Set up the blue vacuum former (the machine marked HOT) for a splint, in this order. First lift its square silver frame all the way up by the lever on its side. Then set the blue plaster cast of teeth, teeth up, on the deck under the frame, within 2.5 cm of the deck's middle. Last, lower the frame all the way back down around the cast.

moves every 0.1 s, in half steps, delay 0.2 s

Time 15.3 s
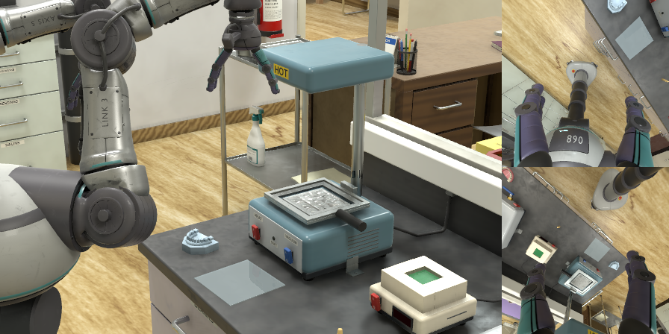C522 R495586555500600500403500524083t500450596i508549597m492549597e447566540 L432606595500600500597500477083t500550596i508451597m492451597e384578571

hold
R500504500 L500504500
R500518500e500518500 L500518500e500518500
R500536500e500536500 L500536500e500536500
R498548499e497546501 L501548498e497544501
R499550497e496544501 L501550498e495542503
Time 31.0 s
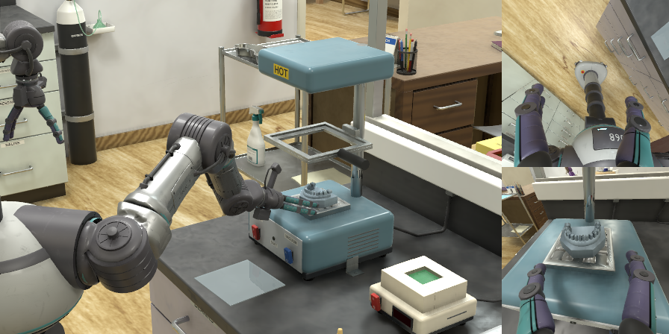C522 R519666625570537561566500425083t500452596i508547597m492547597e478611562 L402621598500600500597500477083t500550596i508451597m492451597e354589572

R504472425540526531500t500510500i500489500m500489500e546460439
R505470428540526532500t500508500i500489500m500489500e548468434
R508468433540526532500t500506500i500489500m500489500
R510466440540526531500t500505500i500495500m500495500
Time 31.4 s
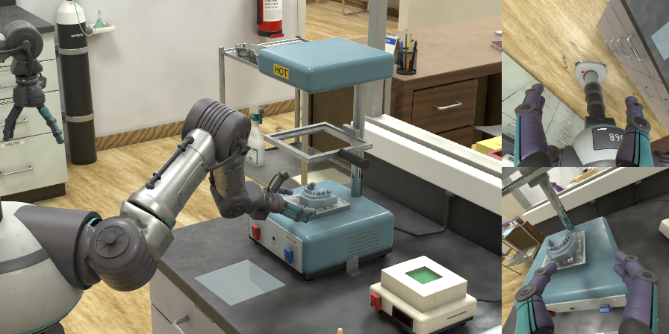C522 R520660611573536558548533419059t500464596i508534597m492534597e485603552 L402621598500600500597500477083t500550596i508451597m492451597e354589572

R513464449540528531500t500505500i500495500m500495500
R518462460540528531500t500507500
R524458472540526531500t500505500i500492499m500492499
R527454488540526532500t500497500i500499500m500499500e524502453
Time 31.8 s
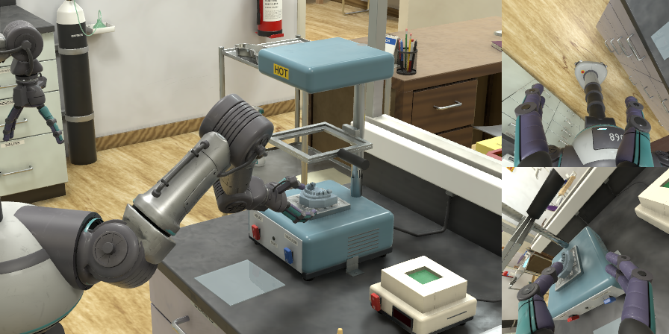C522 R522653599576537554521565427045t500471596i508527597m492526597e493598538 L402621598500600500597500477083t500550596i508451597m492451597e354589572

R533450507542528533500t500499500i500499500
R541448522540528531500t500501499m500501500
R546450532538526530500i500501500m500501500
R545458534537524529500t500503500
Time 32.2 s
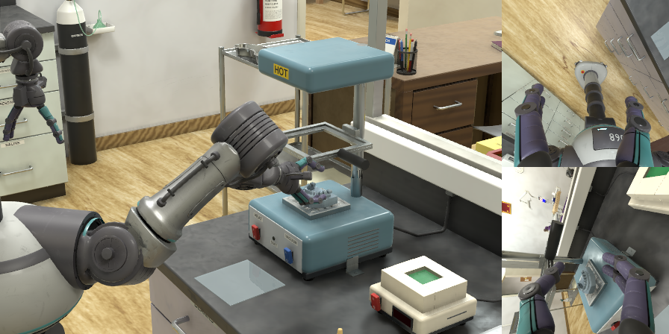C522 R529643598577539550490585449041t500472596i508523597m492523597e498598528 L402621598500600500597500477083t500550596i508451597m492451597e354589572

R541472529530520523500
R533484522522514516500
R519492513512508508500
hold
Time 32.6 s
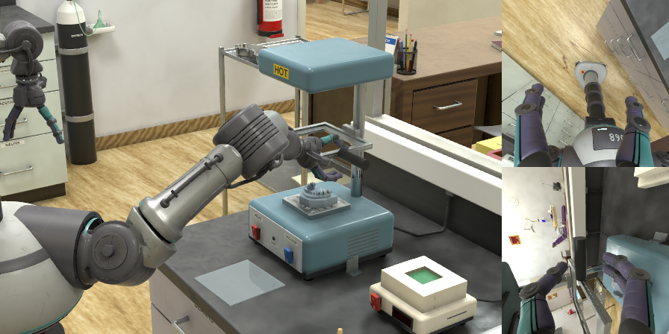C522 R538636604577542548466591474038t500475596i508524597m492524596e498600531 L402621598500600500597500477083t500550596i508451597m492451597e354589572

hold
hold
R514508509t500504500i500497500m500497500
R528516516t500507500i500493500m500493500
R533518520t500510500i500490500m500490500
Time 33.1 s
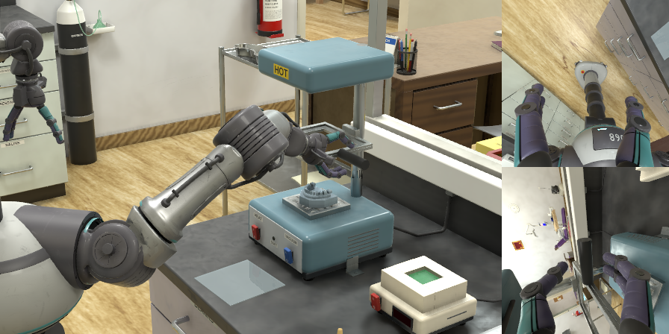C522 R540635605577542547464591478038t500475596i508524597m492524596e498601532 L402621598500600500597500477083t500550596i508451597m492451597e354589572

R530516517t500505500i500494500m500494500
R518508508t500511496i500492498m500492498
R506502502t500502500i500499500m500499500
Rt500499500i500497500m500497500
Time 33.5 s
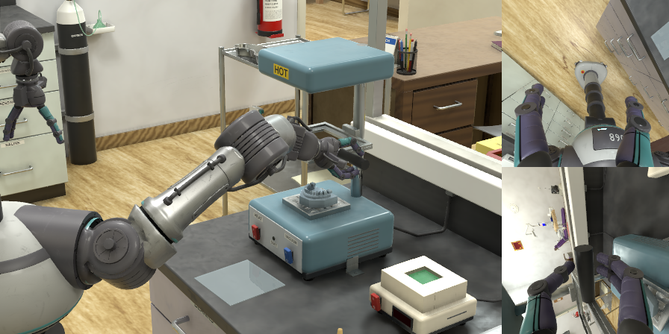C522 R546639609577542547464591478021t500483596i508516597m492516597e498605537 L402621598500600500597500477083t500550596i508451597m492451597e354589572

R498504499t500508498i500494499m500494499
R500522500t500522488i500483493m500484493
R500546500t500531477i500476486m500476487e511522506
R500572500t500532476i500481489m500481489e514534509
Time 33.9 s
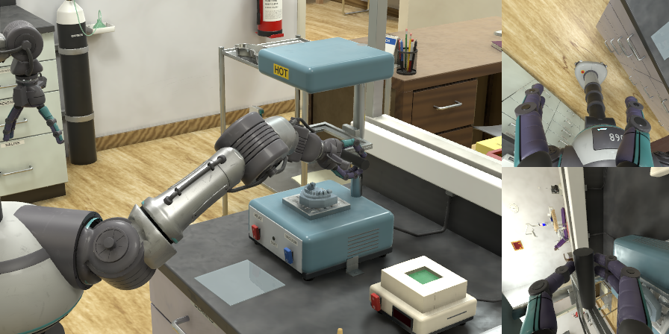C522 R547640609577542547464591478015t500485596i508512596m492511596e498606538 L402621598500600500597500477083t500550596i508451597m492451597e354589572

R497588497t500532476i500484492m500484492
R493594496t500530480i500487494m500487494
R491590495500498500500t500527483i500489495m500489495
R491576495t500525484m500490495
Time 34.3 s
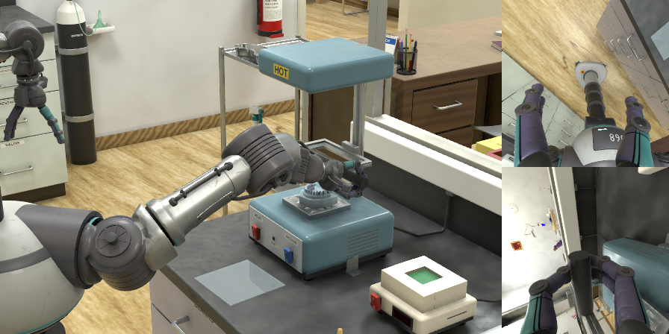C522 R548652610578542547464591478008t500487595i508506594m492506594e500611541 L402621598500600500597500477083t500550596i508451597m492451597e354589572

R491562495t500524486i500490495m500491495
R491546495t500522488i500492496m500492496
R491534495t500521489i500493497m500493497
R491520495t500520489m500494497
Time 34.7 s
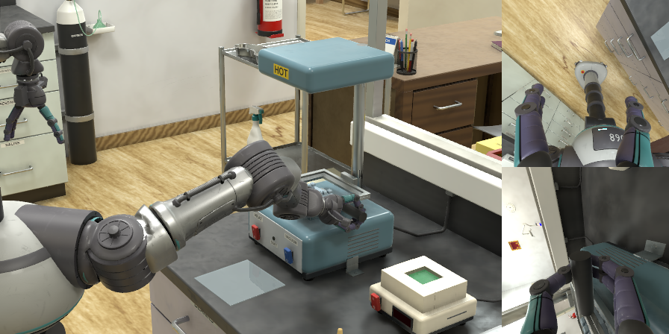C522 R548668610577542547464591478007t500487595i508506594m492506595e501619545 L402621598500600500597500477083t500550596i508451597m492451597e354589572

R491508495t500520490i500494497
Rt500520490i500496498m500496498
Rt500519491i500497499m500497499
R493504496t500515494i500498499m500498499
R493498496t500505498i500499499m500499499
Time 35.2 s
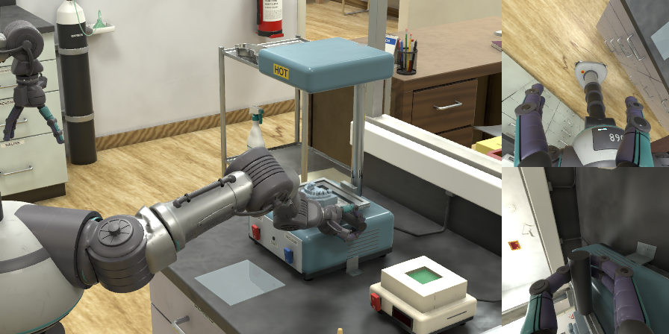C522 R547672610577542548464591478009t500486596i508506595m492506595e501622546 L402621598500600500597500477083t500550596i508451597m492451597e354589572

R493490496t500500499i500500499m500500499
R495488496t500500499
R493488496t500500499i500499499m500499499
R482484490t500499500i500498499m500499499e508488484
R468476481t500497500i500499499m500499499
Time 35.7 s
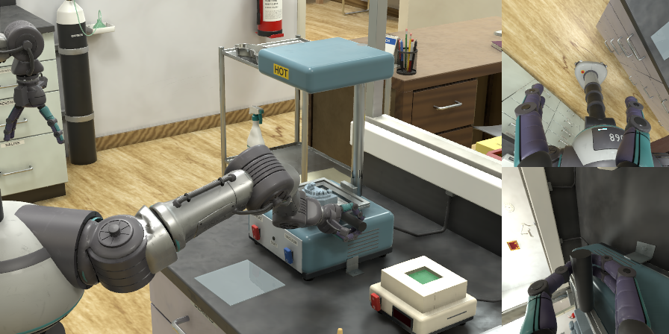C522 R547671609577543548464590477015t500484595i508511596m492510596e501620545 L402621598500600500597500477083t500550596i508451597m492451597e354589572

R456466473t500493500i500505499m500505499
R451458471t500490501i500512501m500512501
R451450471t500489500i500516501m500515501
R455446472t500488500i500515501m500515501
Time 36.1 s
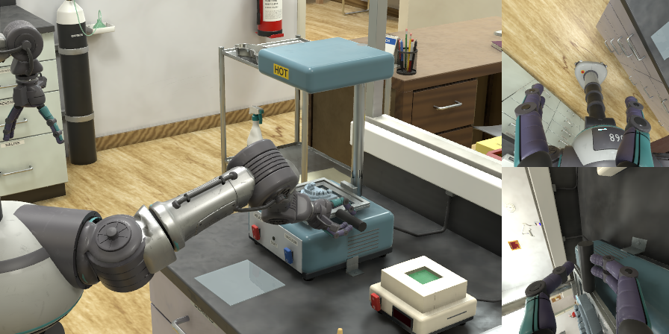C522 R540665605577542548464591478022t500479595i508513595m492513595e502614539 L402621598500600500597500477083t500550596i508451597m492451597e354589572

R463452477t500488500i500514500m500514500
R474464483i500510500m500511500e499482477
R488482492t500496500
R497494497t500499500i500503500
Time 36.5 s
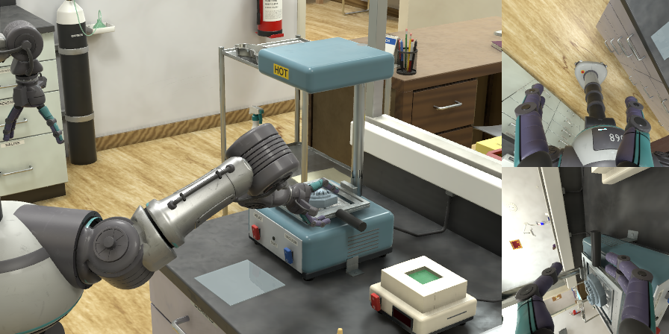C522 R532656600577542548464591478050t500467596i508529597m492529597e502607533 L402621598500600500597500477083t500550596i508451597m492451597e354589572

Rt500501500
hold
hold
hold
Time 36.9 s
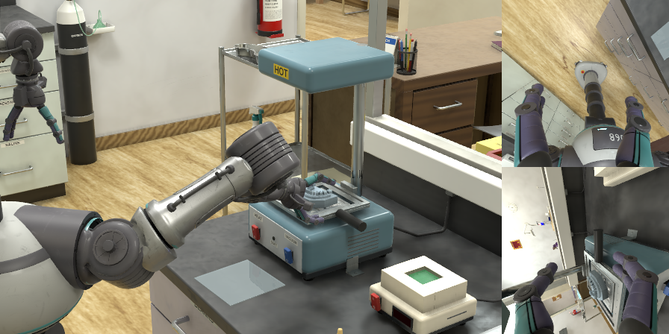C522 R530654599577542548464591478060t500464596i508535597m492535597e502606531 L402621598500600500597500477083t500550596i508451597m492451597e354589572

hold
hold
hold
hold
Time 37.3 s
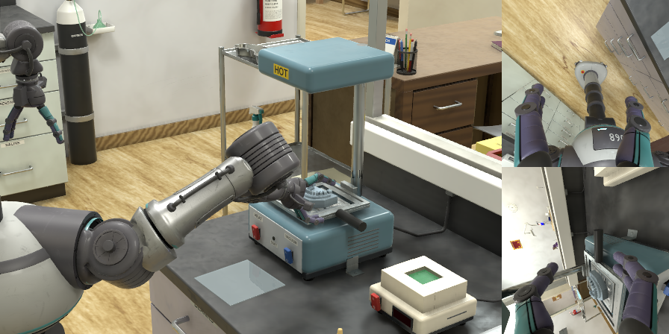C522 R530654599577542548464591478060t500464596i508535597m492535597e502606531 L402621598500600500597500477083t500550596i508451597m492451597e354589572

hold
hold
hold
hold
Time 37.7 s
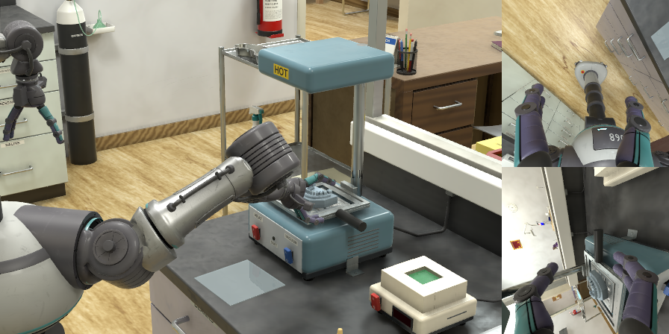C522 R530654599577542548464591478060t500464596i508535597m492535597e502606531 L402621598500600500597500477083t500550596i508451597m492451597e354589572

done
